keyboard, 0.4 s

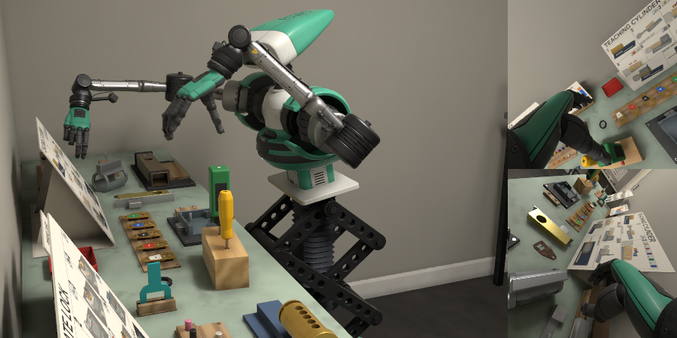R -544 447 1877, -16 99 -5, 25 -1 -97, 42, tips 15 19 124, 23 76 125, 6 76 125, -10 40 66, -21 39 60. L -134 274 1338, 0 100 0, 94 0 34, 96, tips 15 12 123, 21 -106 124, 4 -106 125, -13 -107 122, -28 -104 102. Base. Camera 577, 0 26 97, 100 1 0

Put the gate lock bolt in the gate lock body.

R> a7 f44 w8 q2 l1 z46 thumb 0 -16 0 index 0 17 0 middle 0 17 0
